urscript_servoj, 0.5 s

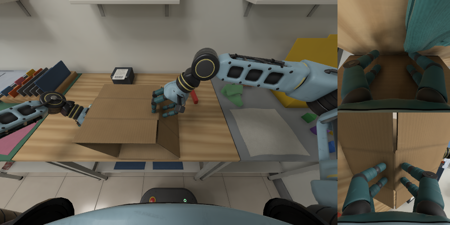R joints 100 37 -91 112 109 -57 -18, 410 34 165, 0 58 -82, 0 82 58, 31, tips 18 -24 131, 19 23 131, -19 23 131, -19 -23 131. L joints 79 84 -95 106 -49 64 5, 409 265 41, 0 -71 -71, 100 0 0, 60, tips 18 38 131, 19 -38 131, -19 -38 132, -19 39 131. Torso joints 625. Base. Head 0 52. Camera 129 1 499, 62 0 -78, 0 -100 0
servoj([1.7489, 0.6531, -1.5957, 1.9612, 1.9105, -1.0013, -0.3160]) # right
rq_move(185) # right
set_thumb([0.018, -0.024, 0.131]) # right
set_index([0.019, 0.023, 0.131]) # right
set_middle([-0.019, 0.023, 0.131]) # right
set_ring([-0.019, -0.023, 0.131]) # right
servoj([1.3854, 1.4644, -1.6654, 1.8432, -0.8514, 1.1084, 0.0830]) # left
rq_move(119) # left
set_thumb([0.018, 0.038, 0.131]) # left
set_index([0.019, -0.038, 0.131]) # left
set_middle([-0.019, -0.038, 0.132]) # left
set_ring([-0.019, 0.039, 0.131]) # left
set_torso([0.625])
set_base([0.000, 0.000, 0.0000])
set_head([0.0010, 0.9001])

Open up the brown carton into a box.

servoj([1.7434, 0.6416, -1.5993, 1.9580, 1.9000, -0.9917, -0.3088]) # right
rq_move(180) # right
set_thumb([0.018, -0.025, 0.131]) # right
set_index([0.019, 0.024, 0.131]) # right
set_middle([-0.019, 0.024, 0.131]) # right
set_ring([-0.019, -0.024, 0.131]) # right
servoj([1.3748, 1.4675, -1.6646, 1.8205, -0.8075, 1.1170, 0.0407]) # left
rq_move(117) # left
set_middle([-0.019, -0.038, 0.131]) # left
set_ring([-0.019, 0.038, 0.131]) # left
set_base([0.000, 0.000, 0.0001])
